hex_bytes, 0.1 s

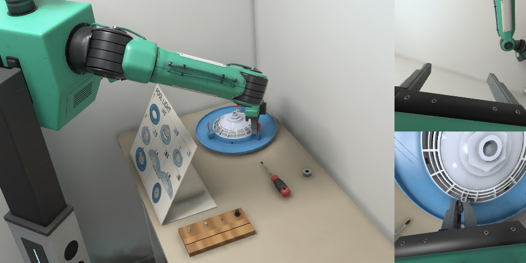R 97 1156 1613, 0 100 0, 23 0 97, 13. L -298 796 1609, 95 -27 14, 27 96 2, 110. Base. Camera 1202, -6 58 81, 99 10 0

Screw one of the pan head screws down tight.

7FF7FA80380380288CEE0800800800800800800000800800800
